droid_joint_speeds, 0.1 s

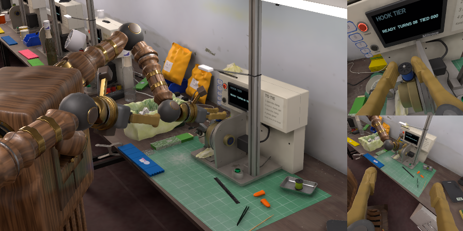R joints 131 64 75 140 121 25 1, 328 -56 434, 23 88 -41, 95 -29 -9, 100. L joints 126 67 17 125 8 85 130, 456 506 192, 66 67 -32, 71 -70 0, 24. Torso joints 324. Camera 636 -1054 881, -19 90 -40, 98 19 -6

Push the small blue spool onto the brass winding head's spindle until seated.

[0.00, 0.00, 0.00, 0.00, 0.00, 0.00, 0.00, 0.00, 0.07, 0.03, -0.02, 0.04, 0.01, 0.01, -0.05, 0.99, 0.000]
